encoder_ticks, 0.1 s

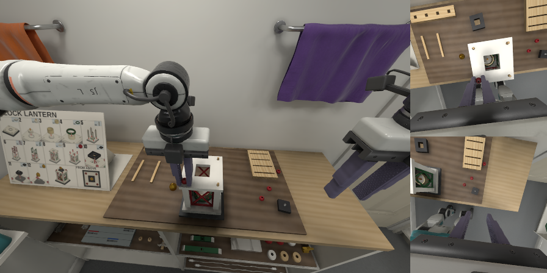R joints 115 67 -89 126 -68 103 -119, 332 -275 1096, 0 0 -100, 0 -100 0, 48. L joints 105 29 -93 113 -76 89 -96, 373 80 1033, 0 0 -100, 0 -100 0, 16. Torso joints 398. Base. Head 4 40. Camera 154 6 1376, 76 6 -64, 8 -100 0
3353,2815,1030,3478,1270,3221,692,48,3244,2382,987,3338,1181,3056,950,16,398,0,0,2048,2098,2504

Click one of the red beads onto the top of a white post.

3354,2815,1031,3478,1272,3222,692,48,3248,2384,992,3338,1188,3062,948,8,397,0,0,2048,2099,2504
